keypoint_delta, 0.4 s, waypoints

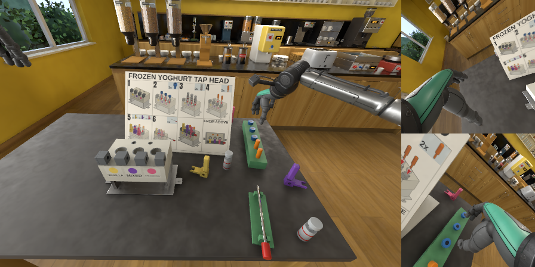R 246 309 545, 0 100 0, -2 0 100, 58, tips 15 10 124, 24 83 126, 6 84 125, -10 40 66, -21 39 60. L -414 96 345, -1 100 0, 20 1 -98, 96, tips 15 12 123, 21 -106 124, 4 -106 125, -13 -107 122, -28 -104 102. Base. Head -12 28. Camera 434, 2 60 80, 100 -3 0

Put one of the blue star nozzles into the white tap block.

R496531517499501499500499508t500500500i500500500m500500500r500499500l501500500 L500500499500500501501498501 B500500500
